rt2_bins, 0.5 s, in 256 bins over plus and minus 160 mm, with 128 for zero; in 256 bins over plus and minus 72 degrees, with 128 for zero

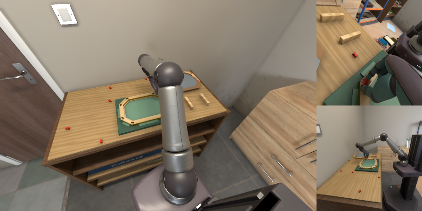R 526 -203 69, 2 -12 -99, -99 -16 0, 5, tips 16 33 124, 16 60 125, 7 45 62, -10 42 56, -22 42 51. Base. Camera 12 113 603, 59 -34 -73, -49 -87 0

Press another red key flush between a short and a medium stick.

0 128 128 126 128 128 128 255 128 128 128 128 128 128 128 128 128 128 128 128 128 128 128 128 128 128
